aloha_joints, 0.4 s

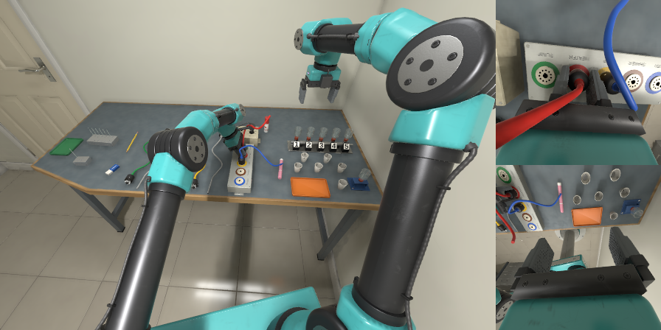R joints -1 26 78 -21 78 16, 638 -391 1158, 0 0 -100, -17 -98 0, 94. L joints -24 72 50 12 65 -90, 734 -138 867, -17 -45 -88, -94 34 1, 31. Camera 49 -17 1502, 67 -14 -72, -21 -98 0
[-0.417, 1.256, 0.874, 0.205, 1.126, -1.562, 0.33, -0.019, 0.452, 1.357, -0.358, 1.353, 0.274, 1.00]

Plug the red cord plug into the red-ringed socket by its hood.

[-0.418, 1.250, 0.882, 0.204, 1.116, -1.565, 0.51, -0.019, 0.453, 1.356, -0.358, 1.353, 0.274, 1.00]
